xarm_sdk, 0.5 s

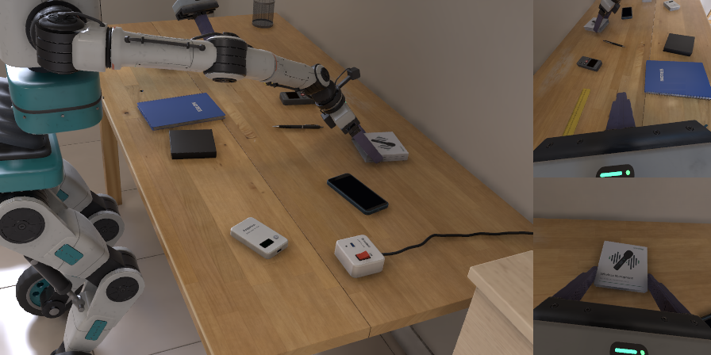R 783 -231 18, 66 -12 -75, -18 -98 0, 113. L 525 262 111, 23 -67 -71, -95 -32 0, 0. Base. Camera -45 -1381 817, 35 75 -55, 92 -38 7
right.set_servo_cartesian([782.8, -230.9, 18.4, -179.8, -41.8, -10.5])
right.set_gripper_position(747)
left.set_servo_cartesian([524.6, 262.1, 111.2, 179.8, -45.0, -70.9])
left.set_gripper_position(0)
base.move(0.0, 0.0, 0.0)

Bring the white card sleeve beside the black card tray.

right.set_servo_cartesian([749.5, -214.7, 91.6, -180.1, -41.9, -8.5])
right.set_gripper_position(724)
left.set_servo_cartesian([524.7, 262.2, 111.2, 179.8, -44.9, -70.9])
base.move(-0.1, 0.0, 0.0)
